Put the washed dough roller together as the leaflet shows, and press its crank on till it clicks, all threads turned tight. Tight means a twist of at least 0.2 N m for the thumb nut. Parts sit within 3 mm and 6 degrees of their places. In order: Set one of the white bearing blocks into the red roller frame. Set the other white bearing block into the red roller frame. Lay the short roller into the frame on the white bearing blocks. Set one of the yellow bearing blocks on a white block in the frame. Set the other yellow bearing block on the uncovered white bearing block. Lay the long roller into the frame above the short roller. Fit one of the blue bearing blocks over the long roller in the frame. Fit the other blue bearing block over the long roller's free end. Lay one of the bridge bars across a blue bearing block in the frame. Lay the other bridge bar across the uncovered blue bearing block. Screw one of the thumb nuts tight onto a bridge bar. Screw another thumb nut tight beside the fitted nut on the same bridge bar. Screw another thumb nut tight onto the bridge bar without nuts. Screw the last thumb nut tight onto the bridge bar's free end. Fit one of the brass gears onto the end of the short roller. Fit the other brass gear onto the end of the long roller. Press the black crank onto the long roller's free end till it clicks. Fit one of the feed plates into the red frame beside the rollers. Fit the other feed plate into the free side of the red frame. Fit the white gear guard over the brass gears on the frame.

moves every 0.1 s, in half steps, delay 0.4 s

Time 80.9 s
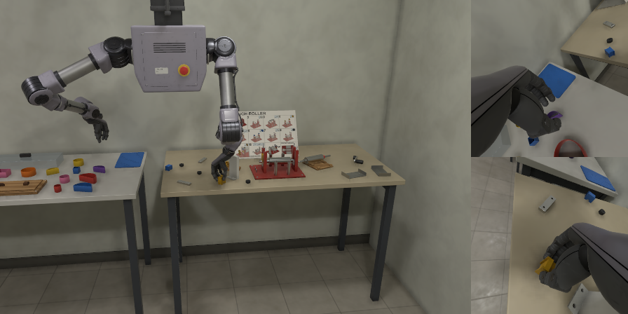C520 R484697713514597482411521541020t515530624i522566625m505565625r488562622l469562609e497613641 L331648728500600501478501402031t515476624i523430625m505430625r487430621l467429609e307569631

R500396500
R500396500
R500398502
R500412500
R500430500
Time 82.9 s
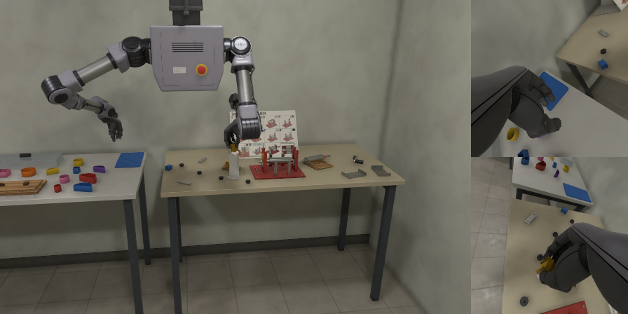C520 R504654719514597481411521541020t515530624i522565625m505565625r488563622l469562609e517609640 L351648734500600501478501402031t515476624i523430625m505430625r487430621l467429609e324569636

B508451500
B506463500
B504475500
B502489500
hold
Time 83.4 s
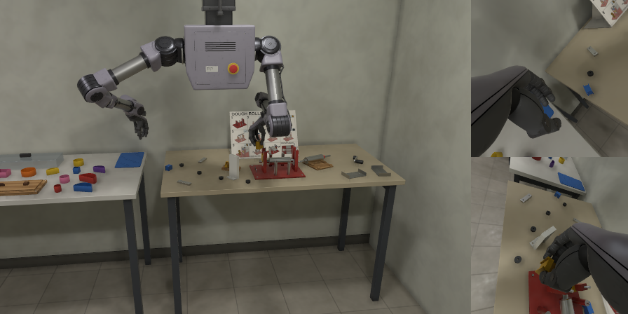C520 R535654728514597482411521541020t515530624i522565625m505565625r488563622l469562609e549609649 L382648743500600501478501402031t515476624i523430625m505430625r487430621l467429609e356569645

hold
hold
hold
hold
hold
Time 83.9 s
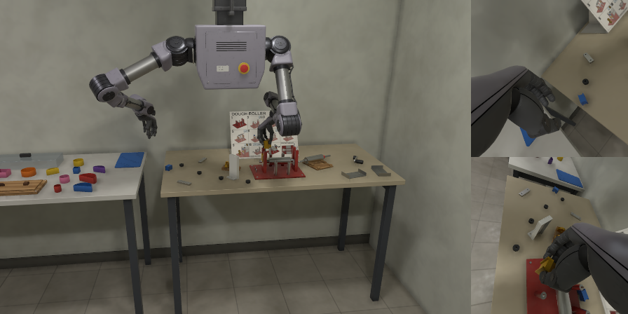C520 R543654730514597481411521541020t515530624i522565625m505565625r488563622l469562609e560609652 L390648745500600501478501402031t515476624i523430625m505430625r487430621l467429609e367569648

R511492509500496500500
R525488523500492500500
R547498544502484502500
R565512557502474502500
R582504555501466504500
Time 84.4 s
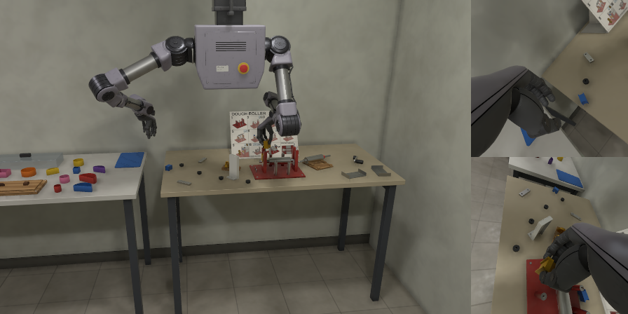C520 R543654730514597481411521541020t515530624i522565625m505565625r488563622l469562609e560609652 L390648745500600501478501402031t515476624i523430625m505430625r487430621l467429609e367569648

R585488545501462504500
R588476535501458506500
R590476538501456506500
R591492546501458506500
R586516553501462504500
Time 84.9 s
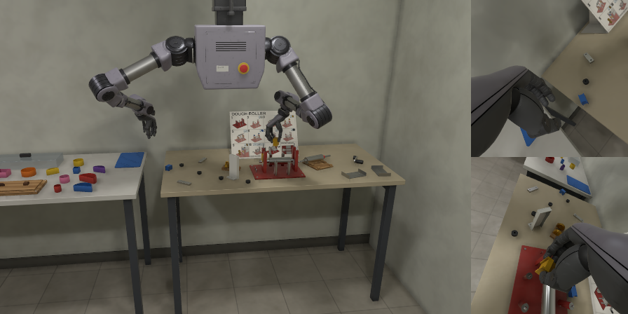C520 R558653742516598486404519522020t515530624i522565625m505565625r488563622l469562609e595603668 L390648745500600501478501402031t515476624i523430625m505430625r487430621l467429609e367569648

R572538551501470504500t499507498i500495499m500499500r500497499
R559550544500476502500
R533548524500486502500
R511540509
R500528500
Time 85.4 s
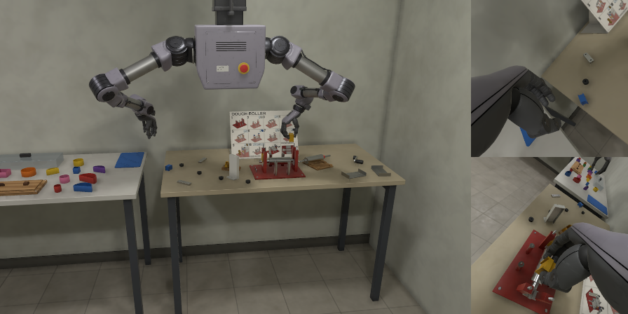C520 R581652753516598493402515487020t515530624i522565625m505565625r488563622l469562609e624578690 L390648745500600501478501402031t515476624i523430625m505430625r487430621l467429609e367569648

R498520500
R498510500500500498500
Rt501508499
R500500500
hold
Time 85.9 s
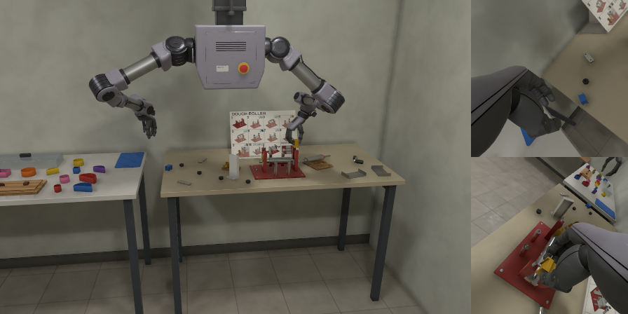C520 R587662758515599494403513479020t514530624i522565625m505565625r488562622l469562609e615592693 L390648745500600501478501402031t515476624i523430625m505430625r487430621l467429609e367569648

hold
hold
hold
R498500498
hold
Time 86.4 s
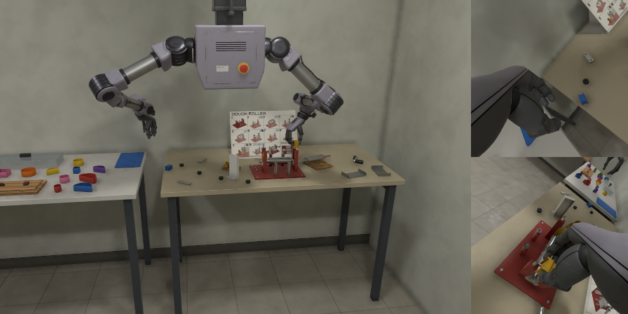C520 R587663758516599494403514479020t514530624i522565625m505565625r488562621l469562609e613593692 L390648745500600501478501402031t515476624i523430625m505430625r487430621l467429609e367569648

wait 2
R500500502499500496500
R499500504499500494500
R499504504
R502506500500500498500
R500508500
R500510500
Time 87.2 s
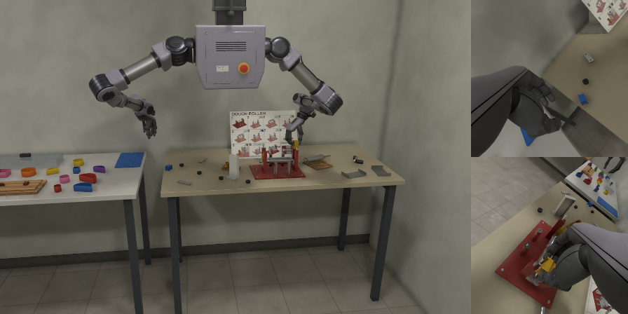C520 R587663758518598493404516479020t514530624i522565625m505565625r488562621l469562609e613594692 L390648745500600501478501402031t515476624i523430625m505430625r487430621l467429609e367569648

R500510500
R500510500
R500506500
hold
hold
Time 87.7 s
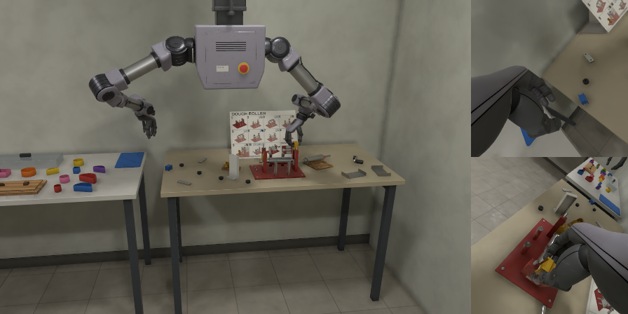C520 R587665758519598493404517479020t515530624i522565625m505565625r488562621l469562609e610596692 L390648745500600501478501402031t515476624i523430625m505430625r487430621l467429609e367569648

R500500500
R500504500
R500518500
R502534500
R502544500
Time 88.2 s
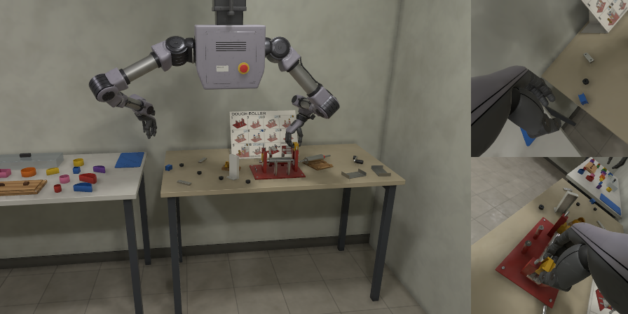C520 R587666758519598493404517479020t515530624i522565625m505565625r488562621l469562609e609598692 L390648745500600501478501402031t515476624i523430625m505430625r487430621l467429609e367569648

R502546500
R500546500
R500542500t501509498i500494499m500497500l500499500
R500530500
R502516500
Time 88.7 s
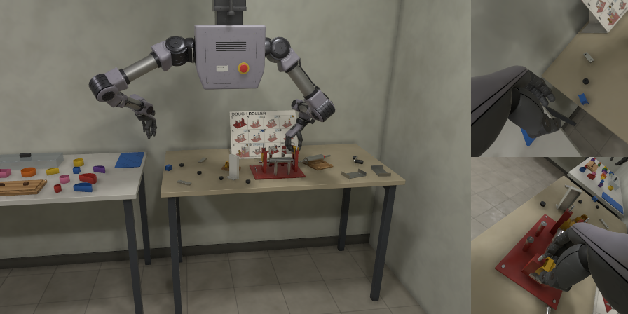C520 R587673758519598493404517479020t515530624i522565625m505565625r488562621l469562609e605601692 L390648745500600501478501402031t515476624i523430625m505430625r487430621l467429609e367569648

R502506500
hold
hold
Rt500504499i500497499m500499499r500499499
R502502500500502498500t499500500i500499500m500499500r500500501
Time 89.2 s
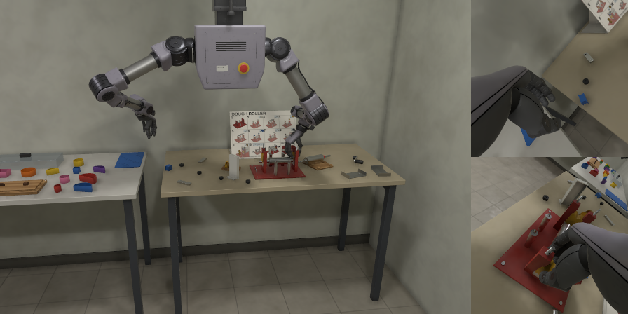C520 R587681758519598493404517479020t515530625i522565626m505565626r488562621l469561609e598606694 L390648745500600501478501402031t515476624i523430625m505430625r487430621l467429609e367569648

Rt500499500i500501500m500501500r500501500l500501500
R502502500500500500500
Rt500499500i500501500m500502500r500501499l500502500
R502498500t500499500i500501500r500502500l500502500
R500482498t500495500i500505500m500506501r500505500l499505500
R500464500i501505500m500507501r499506500l498508500
R500442500i500503500m500503500
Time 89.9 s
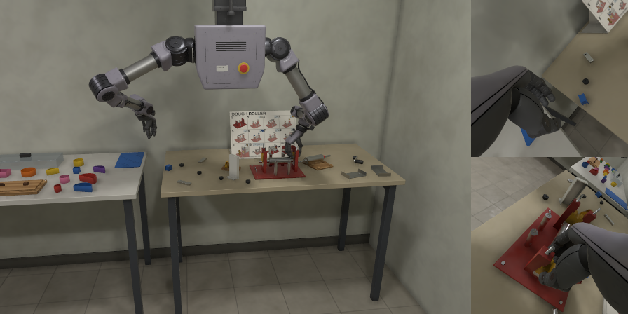C520 R587681758519598493404517479022t515529625i522567626m505565625r488564621l469561609e598607693 L390648745500600501478501402031t515476624i523430625m505430625r487430621l467429609e367569648

R504426501500502500500i500499500
R516414498500512502500
R532414498501524504500m500499500
R561442510501542506500
R585478527503556508500
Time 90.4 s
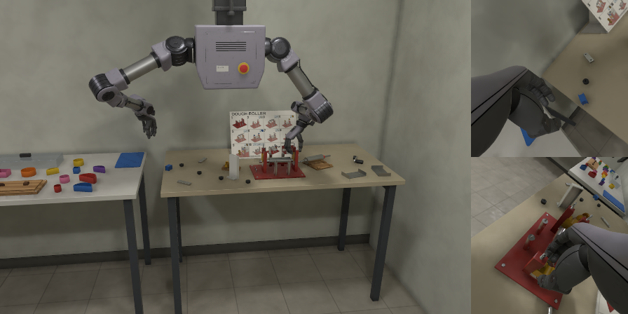C520 R587672758519598494404517479033t515524625i523572626m505571626r487570621l467570609e602603692 L390648745500600501478501402031t515476624i523430625m505430625r487430621l467429609e367569648

R589510547507564511500
R581526561509566509500
R566536569509568507500
R556542570509568505500
R549548573512568503500
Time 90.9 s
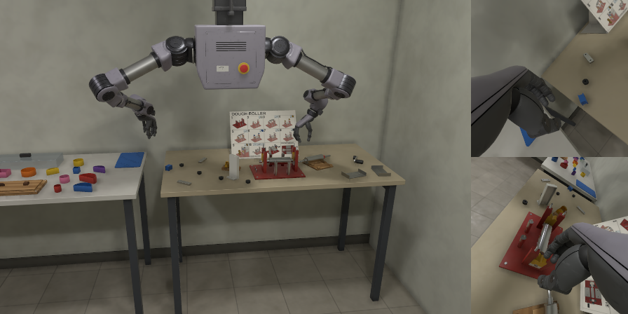C520 R600659761513599490402514511032t515524625i523570626m505570626r487570621l467570609e626574694 L390648745500600501478501402031t515476624i523430625m505430625r487430621l467429609e367569648

R547554576512566502500
R541566578512564502500
R533572571510556499500
R520572551508540499500
R508560529504524499500
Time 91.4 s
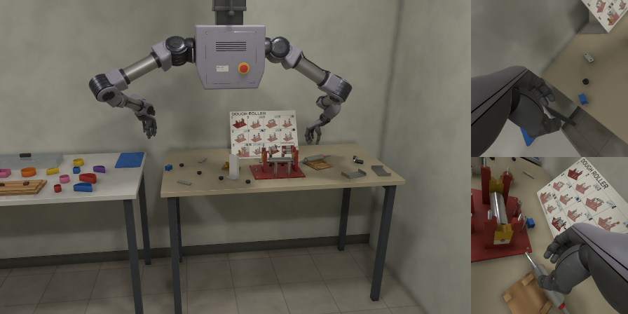C520 R615669779502600494424505564032t515524625i523570626m505570626r487570621l467570609e623580697 L391648745500600501478501402031t515476624i523430625m505430625r487430621l467429609e367569648

R503544510502512496500
R500528502
hold
hold
R500500500500500500500
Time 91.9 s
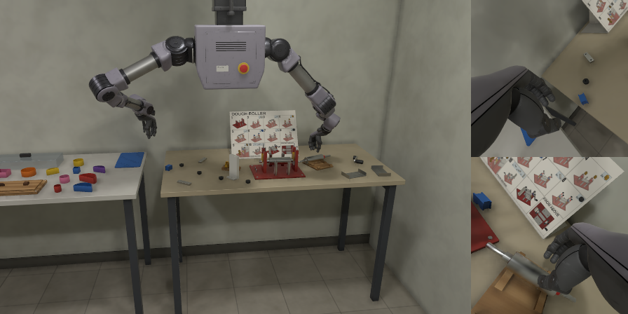C520 R621684792499600499452500588032t515524625i523570626m505570626r487570621l467570609e608597706 L390648745500600501478501402031t515476624i523430625m505430625r487430621l467429609e367569648

hold
Rt500499500l500501500
R500504500t500496500i500504500m500504500r500504500l499504500
R500506500t500492500i501507500m500508500r499508500l498508500
R500508500t500490500i501510500m500510500r499510500l498509500
R500508500500502500500
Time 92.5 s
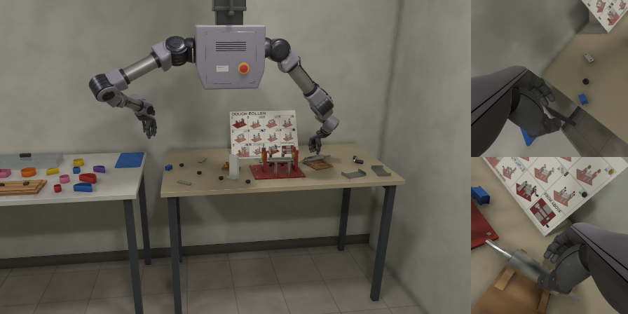C520 R621687792500600500453501588032t515524625i523570626m505570626r487570621l467571609e606599707 L390648745500600501478501402031t515476624i523430625m505430625r487430621l467429609e367569648

R500508500
R500508500
R500512500
R500520500
R500532500
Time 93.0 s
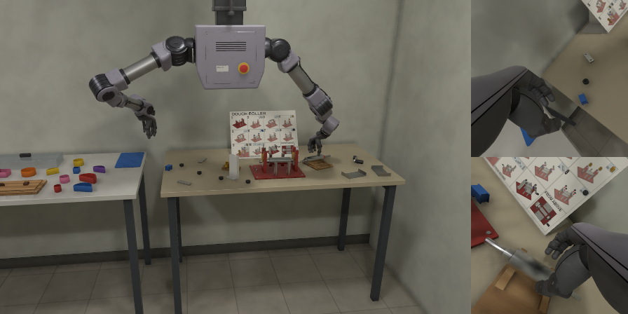C520 R621689792500600500453500588052t515513625i524580626m505581626r486581621l465581610e605600708 L390648745500600501478501402031t515476624i523430625m505430625r487430621l467429609e367569648

R500536500
R500532500
R500524500
R500514500
hold
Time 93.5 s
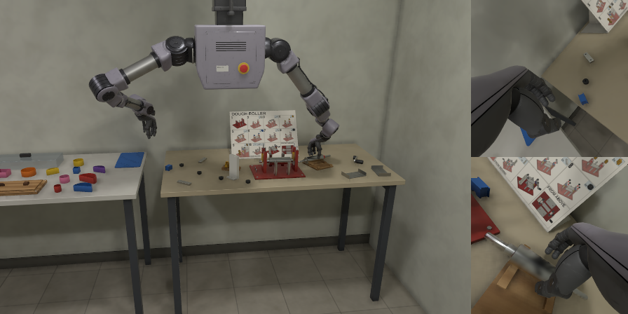C520 R621694792500600500453500589053t515513625i524581626m505581626r486581621l465581610e603601712 L390648745500600501478501402031t515476624i523430625m505430625r487430621l467429609e367569648

hold
hold
Rt500506500i500497500m500496500r500497500l501497500
Rt500509500i499493500m500492500r501493500l501494500
Rt500511500i499490500m500490500r501490500l502491500
Rt500505500i499489500m500494500r501489500l502490500
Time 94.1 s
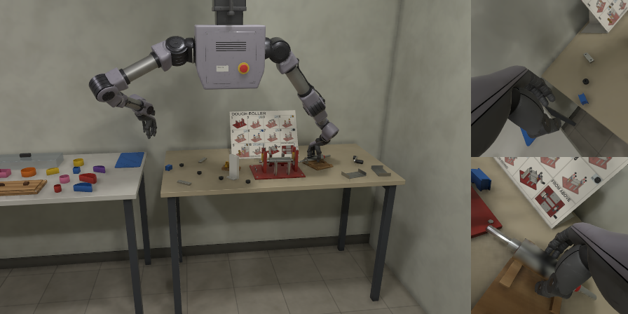C520 R621698792500600500453500589053t515513625i524581626m505581626r486581621l465581610e599602717 L390648745500600501478501402031t515476624i523430625m505430625r487430621l467429609e367569648

Rt501500500i499494500r500496500l501496500
Rt501510498i500496499m500497499r500499500l501496500
Rt503529491i499489496m500493497r500498499
Rt504542484i498480494m500489496r500495499
R500498500t504541483i498479493m500488496l500497499
